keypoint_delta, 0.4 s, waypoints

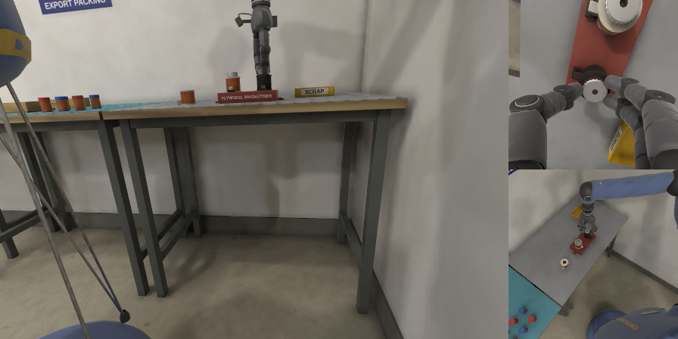R 35 -63 909, 1 100 1, -7 -1 100, 30, tips 0 -27 177, 15 26 178, -15 25 178. Base. Camera 845, -2 31 95, 100 5 0

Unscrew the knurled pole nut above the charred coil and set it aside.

R502500502521499527478500471t500511496i500490497m500492497 B500500500
